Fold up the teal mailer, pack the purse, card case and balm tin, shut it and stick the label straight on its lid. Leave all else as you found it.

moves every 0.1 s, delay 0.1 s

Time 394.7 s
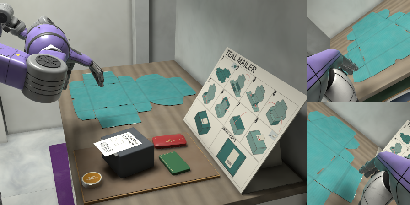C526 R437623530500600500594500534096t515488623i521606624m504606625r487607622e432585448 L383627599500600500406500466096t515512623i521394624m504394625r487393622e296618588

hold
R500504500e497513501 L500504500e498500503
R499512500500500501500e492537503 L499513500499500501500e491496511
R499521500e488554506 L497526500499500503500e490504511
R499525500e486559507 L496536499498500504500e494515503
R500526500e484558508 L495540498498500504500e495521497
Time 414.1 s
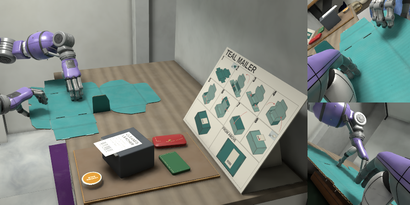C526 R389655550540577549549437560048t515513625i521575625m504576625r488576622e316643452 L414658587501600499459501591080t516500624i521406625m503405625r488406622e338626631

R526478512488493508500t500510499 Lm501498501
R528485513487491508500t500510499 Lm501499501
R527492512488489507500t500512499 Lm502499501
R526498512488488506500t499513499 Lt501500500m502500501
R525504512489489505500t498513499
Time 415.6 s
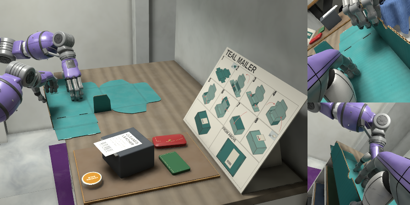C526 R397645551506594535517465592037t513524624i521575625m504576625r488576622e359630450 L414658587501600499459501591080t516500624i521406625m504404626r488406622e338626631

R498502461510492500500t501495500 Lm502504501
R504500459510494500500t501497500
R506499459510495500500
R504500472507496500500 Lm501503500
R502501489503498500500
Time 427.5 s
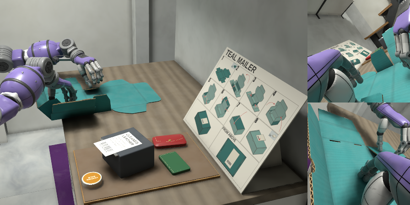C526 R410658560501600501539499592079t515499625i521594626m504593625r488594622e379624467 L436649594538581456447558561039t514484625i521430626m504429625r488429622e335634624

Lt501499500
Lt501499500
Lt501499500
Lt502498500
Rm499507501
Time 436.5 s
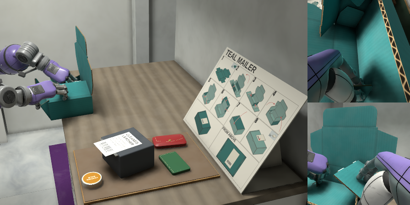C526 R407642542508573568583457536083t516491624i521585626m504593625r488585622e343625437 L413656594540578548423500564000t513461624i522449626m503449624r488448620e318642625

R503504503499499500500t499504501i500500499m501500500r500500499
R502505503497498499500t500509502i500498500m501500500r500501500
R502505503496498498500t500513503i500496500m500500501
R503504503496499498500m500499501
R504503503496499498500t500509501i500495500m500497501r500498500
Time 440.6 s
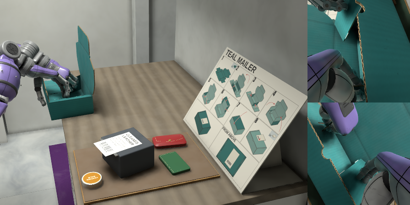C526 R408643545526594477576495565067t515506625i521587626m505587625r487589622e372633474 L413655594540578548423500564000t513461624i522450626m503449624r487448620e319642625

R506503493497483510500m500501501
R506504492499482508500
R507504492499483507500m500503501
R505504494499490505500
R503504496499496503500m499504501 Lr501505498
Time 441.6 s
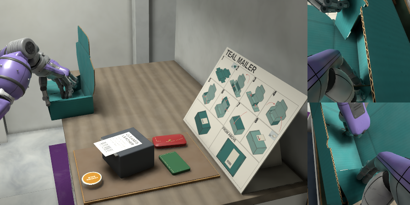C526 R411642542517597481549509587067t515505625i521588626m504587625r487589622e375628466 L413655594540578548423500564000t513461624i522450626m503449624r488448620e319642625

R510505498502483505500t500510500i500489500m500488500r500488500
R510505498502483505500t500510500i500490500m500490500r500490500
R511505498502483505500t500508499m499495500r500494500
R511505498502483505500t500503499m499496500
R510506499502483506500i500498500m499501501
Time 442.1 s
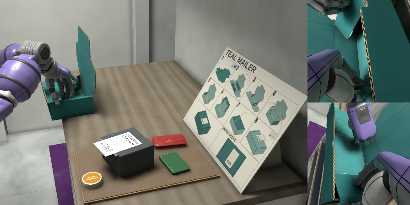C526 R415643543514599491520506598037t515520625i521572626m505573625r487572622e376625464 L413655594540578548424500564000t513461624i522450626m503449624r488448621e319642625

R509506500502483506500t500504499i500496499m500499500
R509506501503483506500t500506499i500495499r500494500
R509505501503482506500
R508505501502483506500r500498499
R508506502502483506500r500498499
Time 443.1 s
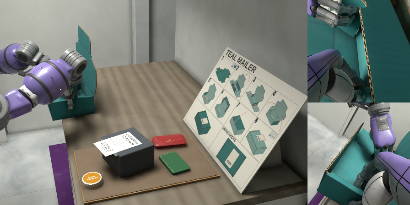C526 R421651546501600499464502593029t515524624i521566625m504570624r487567622e384622475 L413655594540578548424500564000t513461624i522450626m503449624r488448620e319642625

Rt501502500i500501500m500501501
R500502500t501501500
Rt500501500
Rt500501500
Rt500501500
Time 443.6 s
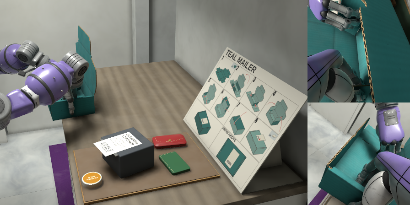C526 R421655547502600495462505592032t515522624i521568625m504570625r487566622e384622477 L413655594540578548424500564000t513461624i522450626m503449624r488448620e319642625

Rt500505499i500499500r500499500 Li497525487m501508496r501506497
R501501499t501517496i499492498m500496498r500498499
R502501499500499500500t502519495i499491498r500497499
R502501500t502519496i499490498m500495499
R501500501t501516496i500490498
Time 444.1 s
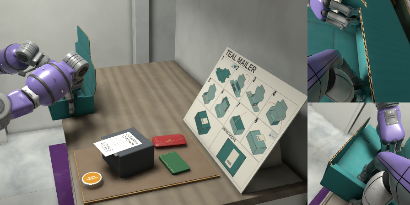C526 R422655546502600495461505592022t516528623i521564625m504567624r487564621e384622477 L413655594540578548423500564000t513461624i521450626m503449624r488449620e319642625

R501500501499499499500t501516496i500489497m500496500
R502500500t501518494i500487496m500496499r500499500
R502501500t501520494i499486496m500495499
R502501499t501521493i499485496r500498500
R502501499t501522493m500495499
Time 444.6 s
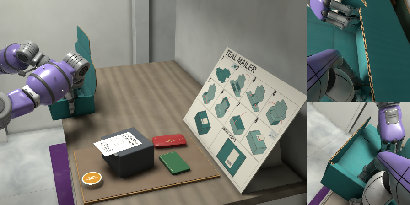C526 R422655546503600494461506592019t516530623i521563625m504564624r487563621e384621477 L413655594540578548423500564000t513461624i521450626m503449624r488449620e319642625

R502501499t501524491i500483494m500494498r500498500
R502500498503499502500t501525491i500483494m500493498r500498500
R502499498507499504500t501525491i499482494r501497499
R502498498509500504500
R501497499510500504500t501523490i499485494m500495498r500498500
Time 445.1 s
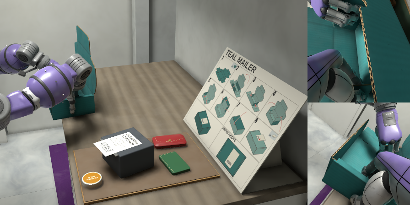C526 R423655545499600501460499592005t516538622i521556624m504558623r488560620e384622476 L413655594540578548423500564000t513461624i521449626m503449624r488450620e319642625

R501497499510500504500t502523490i499483493m500495498r500499500
R501497499510500504500t502524489m501494498r500499500
R502497498510500504500t502525489i498481492m501493498r500498499
R502498498509500504500t502526488i498479491m501492497
R501499499505500503500t502524489i498479491
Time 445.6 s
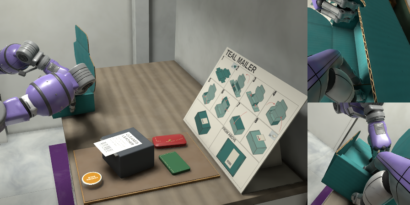C526 R423653544492598519461479590004t516539622i522558625m505558624r488559621e381624474 L413655594540578548423500564000t513461624i521449626m503450624r488450620e319642625

R500499500503500502500t501518493i499482493m500492497
Rt503522490i502480491m500492496
R500500501500500500500t505526488i502478490m500491496
R500502501495500497500t502520492i499483493m500493497r500498500 L500502499
R499504502489500495500 L501501500r501503499
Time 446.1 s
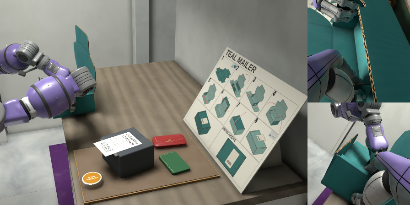C526 R423654544490597522461476589004t516539622i523557626m505557624r488559620e381625474 L413655594540578548423500564000t513461624i521449626m503450624r488450620e319642625

R499505503486500494500t501522491i497482492 L502499500
R499505503485500493500t501520492i498484493
R499506503485500493500t501521491r500499500 L501500500
R499508502487500494500t502525489i499482492m500494497r500498500
R500508501492500497500t503529486i499481491m500493497r500497499
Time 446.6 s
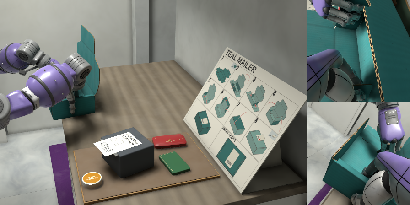C526 R423655545502600496460505592004t515537623i520555625m504556623r488557621e384622476 L413654594539579548423500564000t513461624i521449626m503449624r489449621e320642625

R500507500496500499500t503532483i499479489m500493496
Ri498480490m500493497r501497499 Lt510465481r500505497
R500507499r501498500
Rt502525489i499485494m501495498r500499500
R501505499501500501500t501509497i500495498m500498499
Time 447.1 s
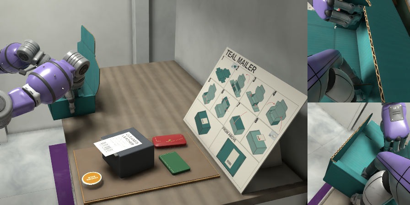C526 R423655545504599491460510591003t515537623i520555624m504555623r488555621e385621477 L413654594539579547423500564000t513461624i521449626m503449624r488449620e320642625

R501503499502500502500t501500500i501500500m500501500r499501500
R500501499502500502500t500499500i501501500m500501500r500502500
R500499499503500501500t500499500i501502500m500502500r500503500
R500497499503500501500t500498500i500502500m500502500r500503500
R500495499503500501500t500495500i500507500m500506500r500506500
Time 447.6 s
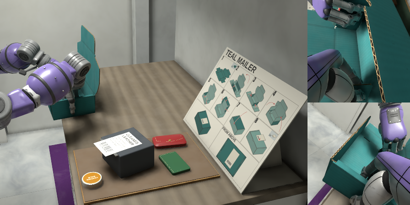C526 R423655545502600495460506591009t516534624i522558625m504558623r488558621e384621477 L414654594539579547423500564000t513461624i521449626m503449624r488449620e320642625

Rt500493500i500508500m500508501r500507501
Rt500495500r500506501
Rt500498501m500503502r500504501
Ri499501500m500501501
R500497500500500501500m500501501
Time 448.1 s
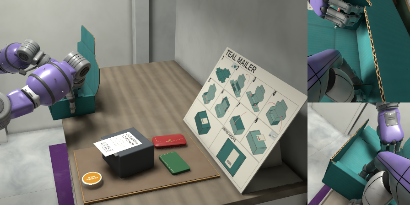C526 R423654545502600497460504592024t515527624i522566625m504566625r487566622e384621476 L414654594539579547423500564000t513461624i521449626m503449624r488449620e320642625

R501479499503500502500
R503462497507500503500 Lt509465481
R505465490508501504500
R507474485508502504500
R505493489
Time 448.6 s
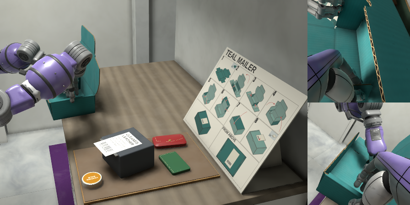C526 R424641543498600505460494592024t515527625i521566625m504567625r487567622e386618474 L414654594539579547423500564000t513461624i521449626m503449624r488449620e320642625

R502507495
R500512499
R500511500
R500513500
R501517499i500501501
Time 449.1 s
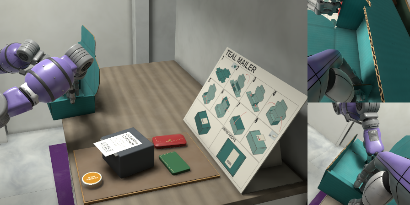C526 R425641540496599510461489592023t515527625i521565624m504565625r487567622e385618472 L413654594539579547423500564000t513461624i521449626m503449624r488449620e320642625

R501517499i500502502
hold
Ri500502501m500503503
Ri500503501
Rm500503504
Rm500504504
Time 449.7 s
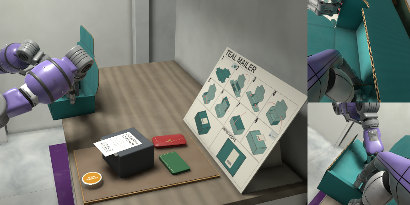C526 R425641541496599512461488591023t515527625i521565625m504565623r487567622e385619473 L413654594539579547423500564000t513461624i521449626m503449624r488449620e320642625

R501514498t500497500i500506501m499507504r500503500 Lt506473488i498519492m501506497r501504498
R501509499t500491500i500513501m499514504r500509500 Lt502490497i499507498m501502499r500501499
R502503499498499501500t500486500i500521500m499520504r500512500 Lt500501500i500499500m500499500r500499500
R502498501t500484500i500524499m500527503r500516500 Lt500501500r500498500
R501493502498499500500t500483500m500528500r500515500 L500498500t501501499i500497500m499498500r500498500
R500492501t500486500m500512498r500515500 L496485500t501500499i500495501m500497500r500497500
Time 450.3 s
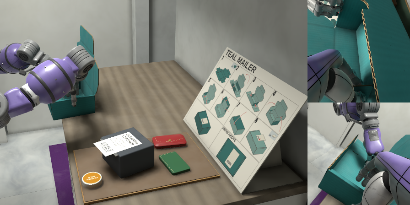C526 R425641540495599511461488591057t515514625i521586626m504585627r487580622e385618473 L414655594539579547423500564001t512464624i521449626m503448624r488448620e320642625

R500495503i500502500m500501498 L492471500t501503499i500490500m500494500r500494500
R497493516498504499500 L490464500t502510500i500482500m500489501r500492500
R493489532496509499500 L489466500499500500500t502515500i500482499m500485501r500487501
R491493544494512498500 L485473501494502501500t501516501i500483500m501484501r500485501
R490504546494512498500e504500524 L480482502489505501500t500508501i500490500m501488501r500488501
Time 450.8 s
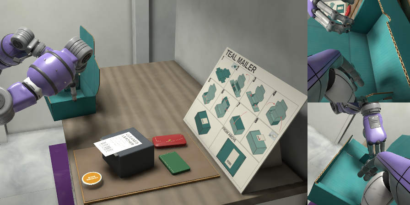C526 R424637548497600506466493594080t515500625i521594625m504595625r487595622e387617477 L409640594540579546424501564024t514474624i521434626m503436625r488437621e324639627

R492523534496509498500e498508516 L479490502486506501500m501494500r500492500
R496540518498505499500e491516506 L480495502485506501500
R499547506 L480498501484507502500
R500543501 L479498502484507501500
R500532500 L480498503484507501500
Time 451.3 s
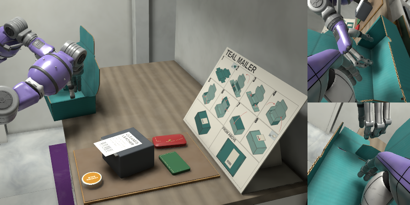C526 R421650562499600499479500598080t515500625i521594625m504595625r487595622e386622485 L398635594541589520431516571043t514482625i521424626m504425625r488424621e313638634

R500521500 L480498502484507501500
R500510500 L480499502484507502500
R500509498 L480500502484507502500e472500501
Rm500501501 L482500502484507501500
Rt499501500m500501502 L482500502484507501500
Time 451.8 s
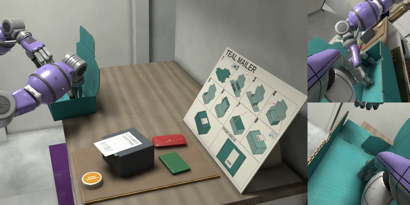C526 R421658563500600500479500598080t515499625i521594625m504593624r487595622e384625485 L387633594540591487440536571043t514482625i521424626m504425625r488424621e296637638

L481500503485507502500
Rm499501502 L483504504485506502500
L491521508490504501500
Rt499502500m499502502 L499534513495502501500
L502526510498501501500
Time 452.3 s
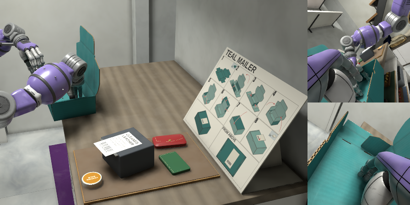C526 R421658563500600501479499598080t515499624i521594625m504593625r487595622e383625485 L377635595535585460447553566043t514482625i521424626m504425625r488424621e283639635

L502510503
hold
hold
Rt498502500
Rm499503501
L501500501
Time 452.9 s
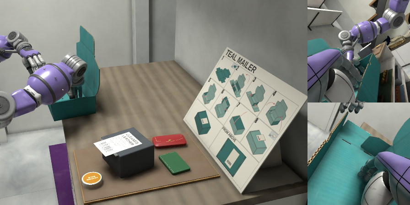C526 R421658563500600502479498598080t515499624i521594625m504593625r487595622e383625485 L378643597534584458447554565043t514482625i521424626m504425625r488424621e282640633

L502500501
R500510499498500500500t498503500 L502500501
hold
Rm498503501
hold
Rt498503501m498504501 L509501503499500500500
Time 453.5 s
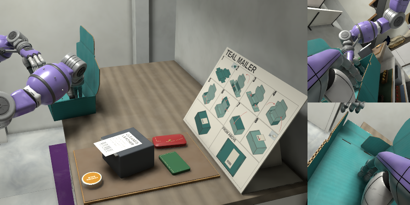C526 R421658563501600502479498598080t515499624i521594625m504594625r487595622e383625485 L378643598534584458447554565043t514482625i521424626m504425625r488424621e282640634

L523501507499499499500
L532501507499499499500
Rt498504500m499504501 L536502503
L536502495
L532502487
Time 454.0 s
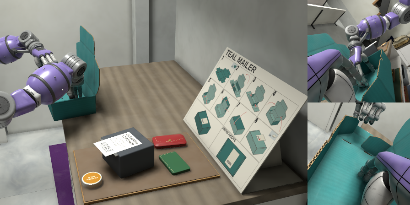C526 R421658563501600501479499598080t515499624i521594625m504594625r487595622e383625485 L392643599535583457447556564043t515483625i521424626m504425625r488424621e294640634

Rm499504501 L527502478t500499499
L519502472
L511502468e511509484
Rt498504501 L503502467
L495502469
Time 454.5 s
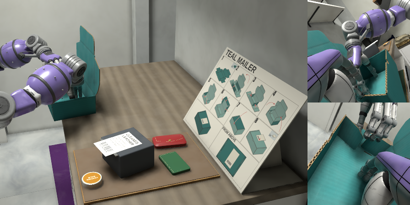C526 R421658563501600501479499598080t515499624i521594625m504594625r487595622e383625485 L402644585535583457447555564043t515483624i521424626m504425625r488424621e306643629

Rm499505501 L489502475
L490502483
L496501493
L504501505t501499501
L512500518
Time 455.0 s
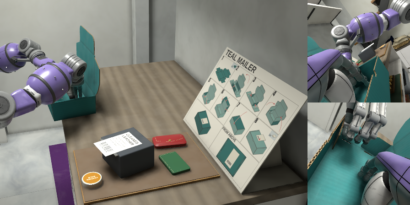C526 R421658563501600501479499598080t515499625i521594625m504594625r487595622e383625485 L398645576535583457447556564043t514482624i521424626m504425625r488424621e303646624

L513500528
L509499533
Rm498505502 L501499533t500501500
L492498532
L484496532
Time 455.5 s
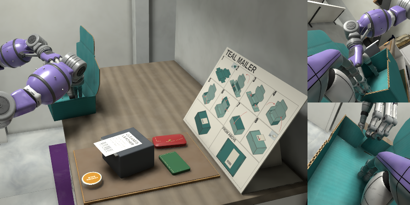C526 R421658563501600501479499598080t515500625i521594625m504594625r487595622e383625485 L401644591535583457447556564042t515482625i521424626m504425625r488424621e306643630

R500510499t498503500 L478492534499500499500
L476493538498501499500
L476498543497502498500e480494508
L477505547497502498500
Rm499505500 L478512547497502498500
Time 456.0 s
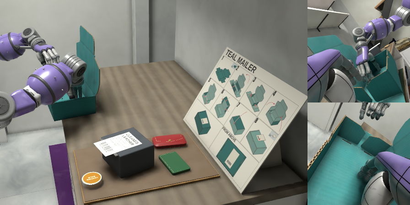C526 R421658563501600502479498598080t515500625i521594625m504594626r487595622e383625484 L390641610537581454449559563043t515482625i521424626m504425625r488424621e294639637

L480521543496501498500
L484531535496501498500
Rt499503500 L491537521497501498500
L500535504498500498500
L508525488498500499500
